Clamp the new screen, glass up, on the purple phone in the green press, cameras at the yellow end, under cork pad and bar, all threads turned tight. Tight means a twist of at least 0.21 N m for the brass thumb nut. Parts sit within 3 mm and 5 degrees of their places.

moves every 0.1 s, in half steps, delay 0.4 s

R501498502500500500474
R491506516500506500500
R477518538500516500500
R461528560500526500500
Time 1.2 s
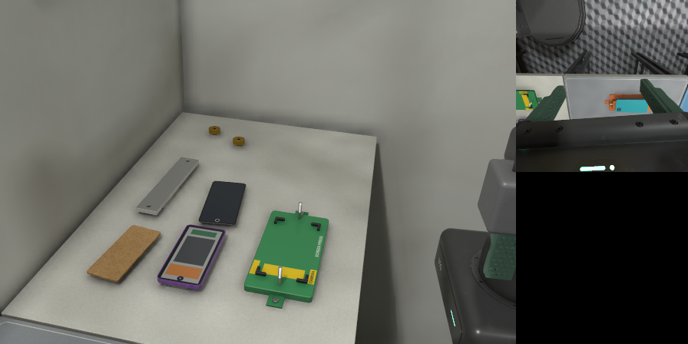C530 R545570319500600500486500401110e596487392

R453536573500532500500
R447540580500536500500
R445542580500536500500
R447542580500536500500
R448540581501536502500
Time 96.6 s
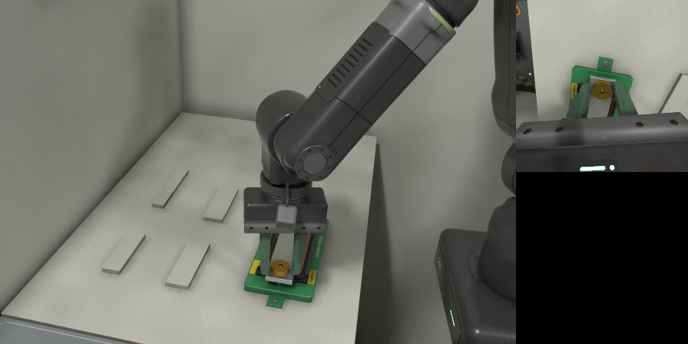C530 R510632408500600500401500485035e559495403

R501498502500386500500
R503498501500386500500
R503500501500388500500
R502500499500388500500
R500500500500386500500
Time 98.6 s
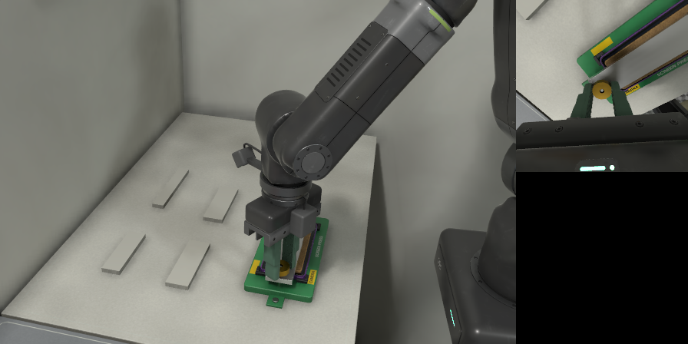C530 R510632408500600500571500570026e559495403

R503500501502618499500
R503500501502620499500
R503498501500620500500
R503498501500620500500
R503498501500620500500
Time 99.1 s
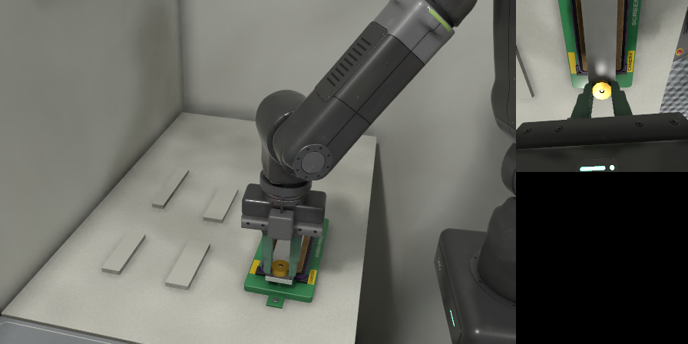C530 R510632408500600500596500472025e559495403

R503498501500620500500
R503498501500620500500
R503498501500618500500
R503498501500620500500
R503498501500622500500
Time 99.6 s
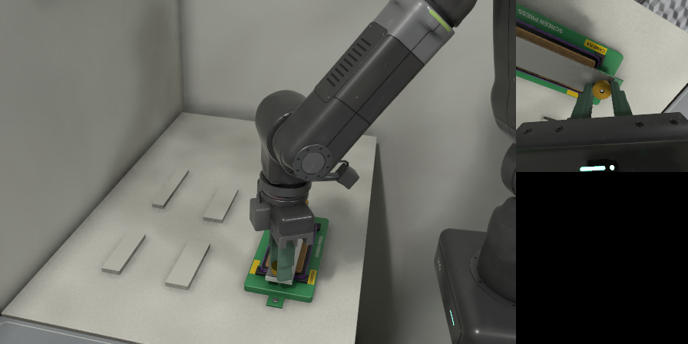C530 R510632408500600500517500401025e559495403

R502498499500622500500
R503498501500622500500
R503500501500614500500
R503500501500572500500
hold
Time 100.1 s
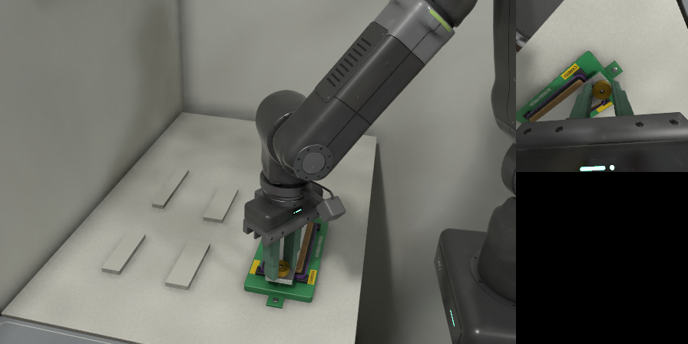C530 R510632408500600500419500441028e559495403

R503498501500506500500
hold
hold
R503498501500530500500
R503498501500554500500
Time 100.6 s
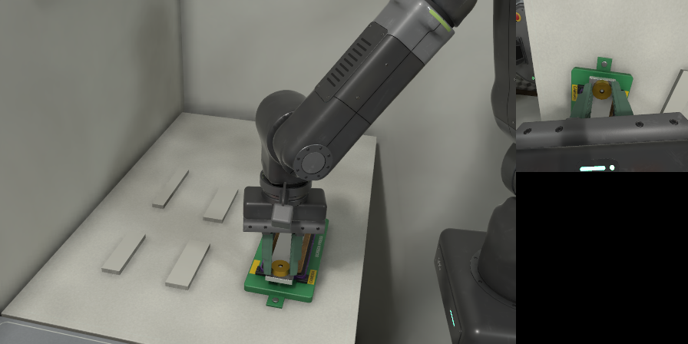C530 R510632408500600500400500502027e559495403

R503498501500542500500
hold
R502500499
hold
R502500499500500500511
hold
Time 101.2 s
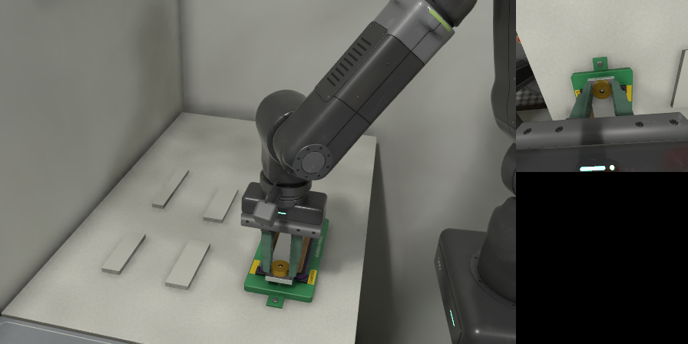C530 R510632409500600500404500527027e559495403

hold
hold
R501494502500498500500
R503478509500486500500
R507462519500470500500
R510468537500444500500
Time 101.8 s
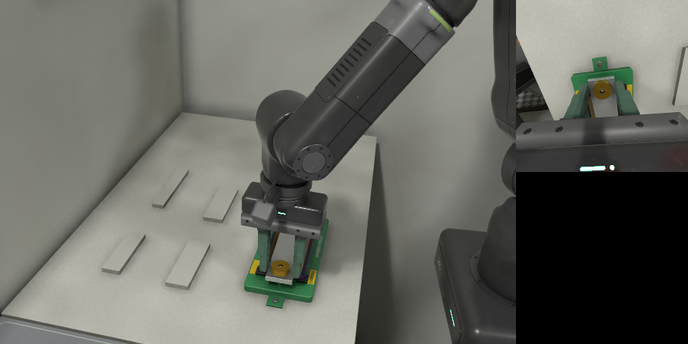C530 R510632408500600500404500528038e559495403

R513484550500420500500
R515496556500408500500
R514500554500406500500
R513500555500408500500
R513498557500408500500
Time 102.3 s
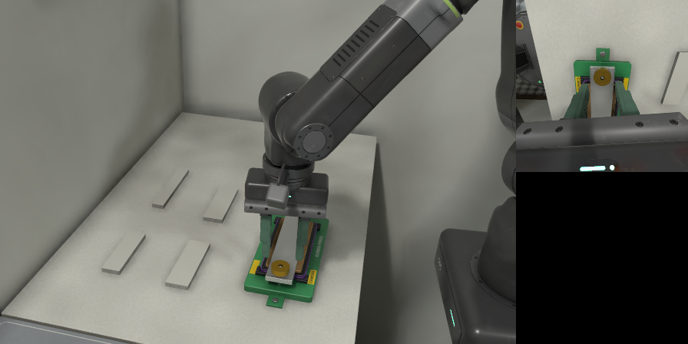C530 R511627413500600500400500505038e565493406

R515498556500406500500
R515500556501406502500
R515500556501406502500
R515500556502406499500
R514500554502408499500
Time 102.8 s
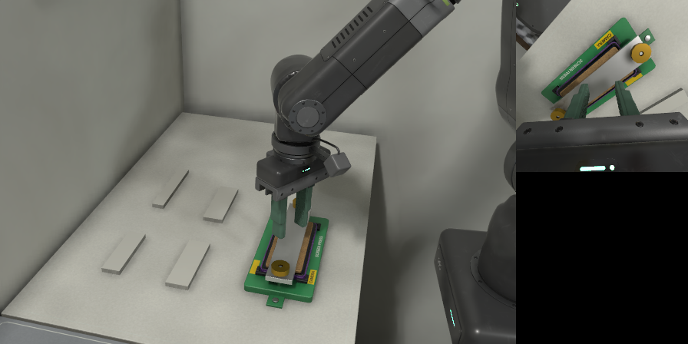C530 R515626428500600499431500427038e566492413

R514500552502408499500
R513506550500414500500
R513514544500424500500
R508524529500452500500
R504530511502480499472
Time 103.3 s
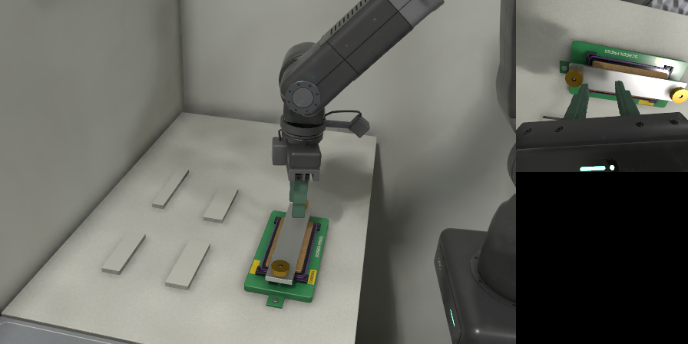C530 R518626443500600499511499401038e566492420

R501520502
R501506497
hold
hold
hold
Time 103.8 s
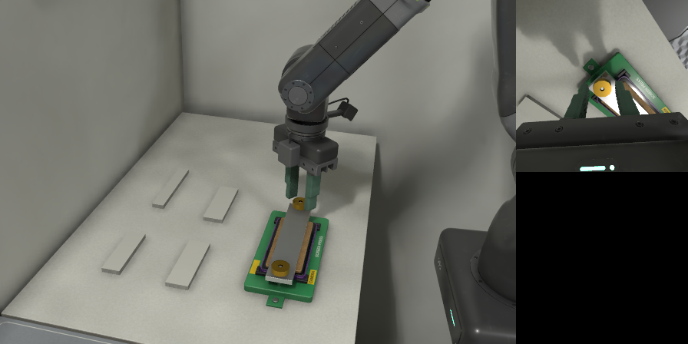C530 R521631452500600500561499421038e561494425

hold
hold
R502498499501550502500
R502498499501600502500
R502498499500618500500
R502498499500618500500
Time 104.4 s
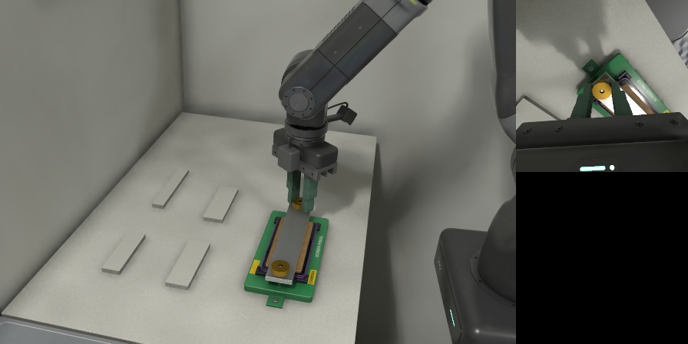C530 R521632452501600500561500421026e561495425

R502498499500620500500
R502498499500620500500
R502498499500620500500
R502498499500620500500
R502498499500620500500
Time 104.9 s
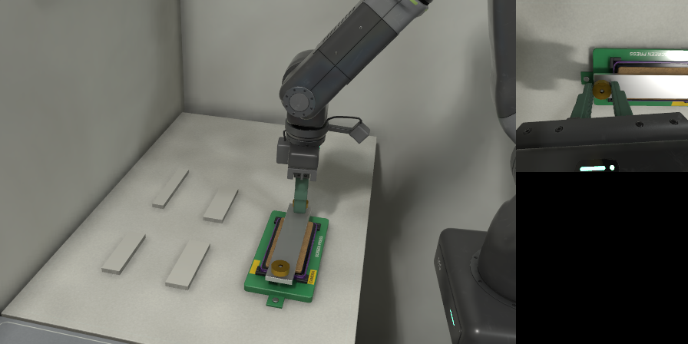C530 R521632452500600500476500403026e561495425

R502498499500622500500
R502498499500622500500
R500498500500622500500
R500500500500622500500
R500500500500612500500
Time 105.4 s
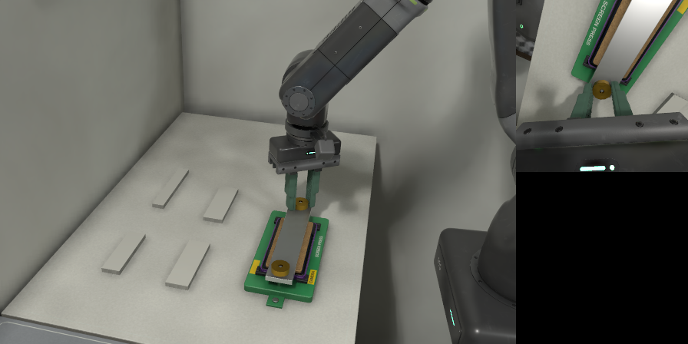C530 R521632452500600500402500479026e561495425

R500500500500572500500
hold
hold
R500498500503502501500
hold
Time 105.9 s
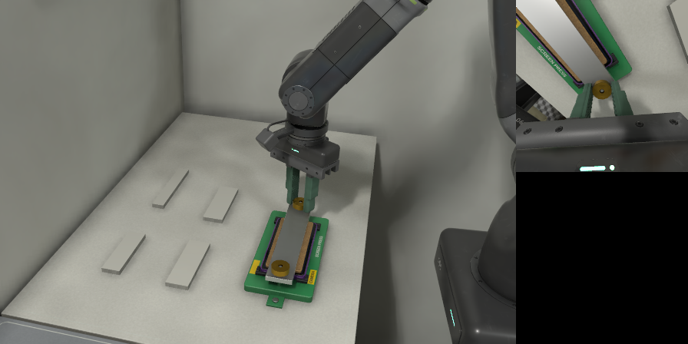C530 R521632452500600499433501574027e561495425

hold
R500500500500530500500
R500500500500554500500
R502500499500542500500
hold
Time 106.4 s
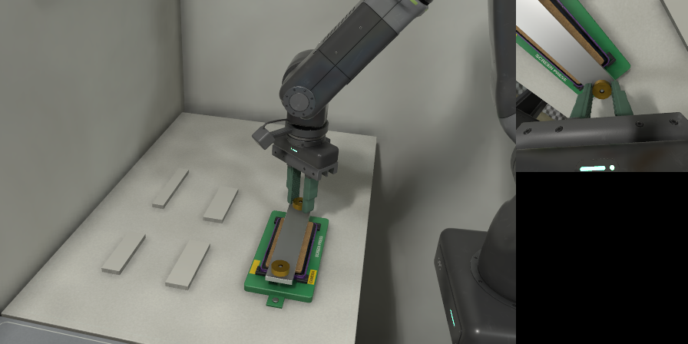C530 R521632452500600500437500578027e561495425

hold
hold
hold
R502498499500500500511
hold
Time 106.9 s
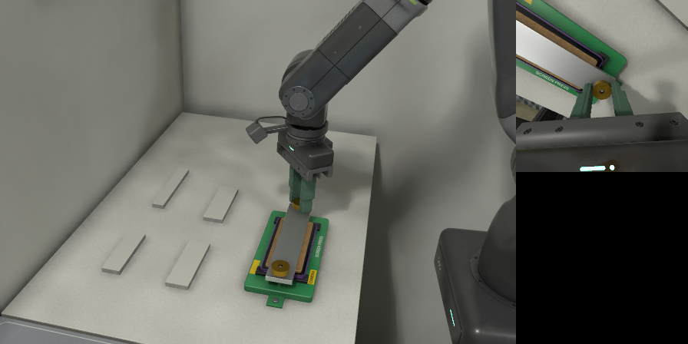C530 R521632452500600500459500591027e561495425

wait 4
R500494500
R500470500
R501440496501500502540
R504416482501500502540
R503406467500500500540
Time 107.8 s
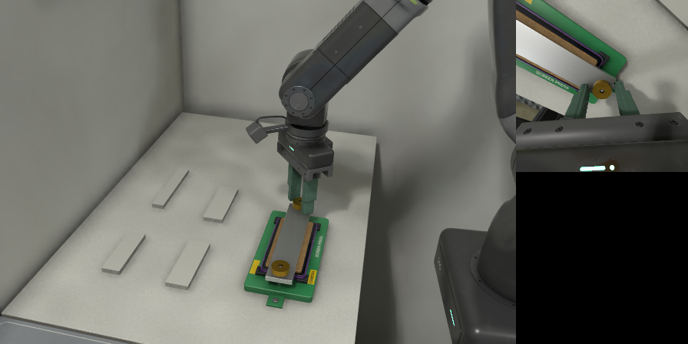C530 R521632452500600500459500591038e561495425

R503406453499500498540
R503414446499500498540
R503432453500500500527
R503454465
R502476482
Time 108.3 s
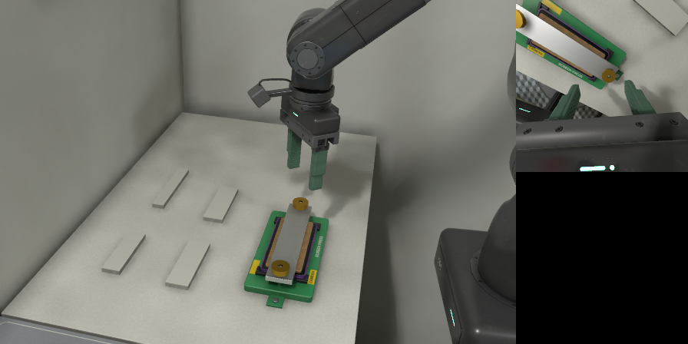C530 R521613447500600500459500591076e576489420

hold
hold
hold
hold
hold
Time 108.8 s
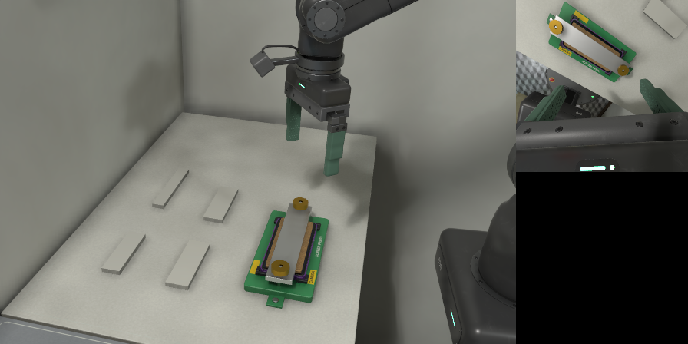C530 R521600438500600500459500591110e591485415

hold
hold
hold
hold
hold
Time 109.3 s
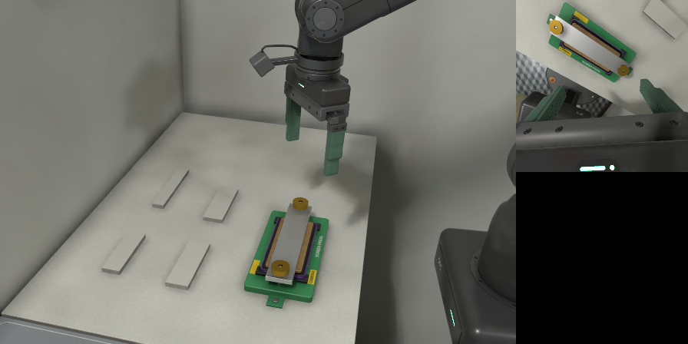C530 R521600438500600500459500591110e591485415

hold
hold
hold
hold
hold
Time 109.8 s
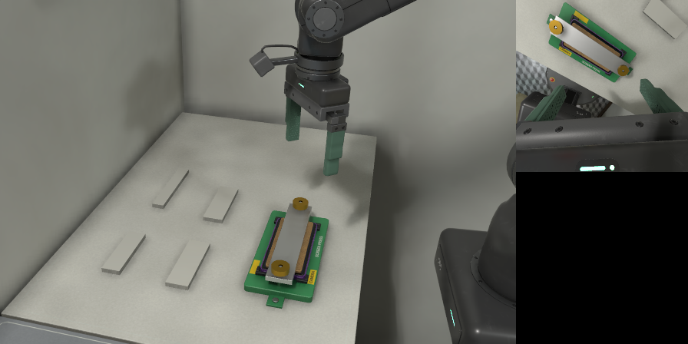C530 R521600438500600500459500591110e591485415

done
